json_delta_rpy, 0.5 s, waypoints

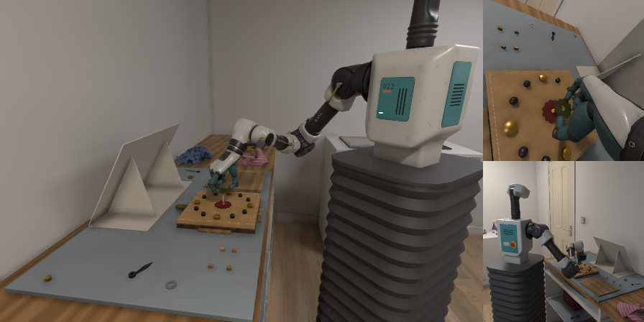R 406 -336 87, 0 0 -100, 99 10 0, 22, tips 17 21 106, 17 72 108, 6 45 62, -10 42 56, -22 42 51. Base. Camera 775 397 434, -49 -82 -28, -86 51 0

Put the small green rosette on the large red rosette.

{"arm": {"position": {"x": 3.8, "y": -3.6, "z": -5.9}, "rotation": {"roll": 0.1, "pitch": 0.0, "yaw": 0.0}, "grip": 0.07, "thumb": {"thumb_x": 0.0, "thumb_y": 5.8, "thumb_z": -2.1}, "index": {"index_x": 0.5, "index_y": -7.0, "index_z": -2.4}, "middle": {"middle_x": 0.0, "middle_y": 0.0, "middle_z": -0.1}, "ring": {"ring_x": -0.5, "ring_y": -0.5, "ring_z": 0.5}, "little": {"little_x": 0.6, "little_y": -0.9, "little_z": 0.6}}}
